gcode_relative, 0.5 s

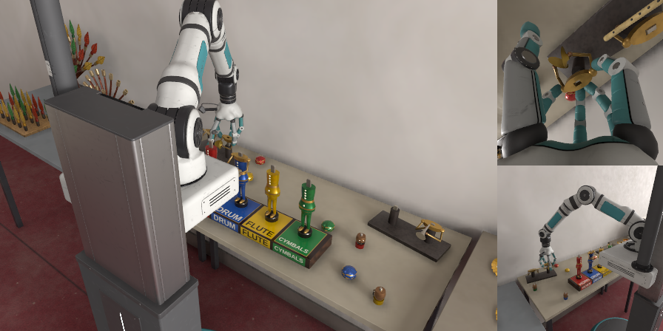R 610 293 101, 0 -1 -100, 97 -26 1, 66, tips 0 -94 146, 40 -12 150, 9 12 147, -8 12 146, -40 -12 149. Base. Camera -527 -656 905, 67 51 -53, 60 -80 0

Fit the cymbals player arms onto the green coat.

G91 G1 X-27.5 Y-56.9 Z69.8 A-0.1 B0.8 C1.5 S64.7
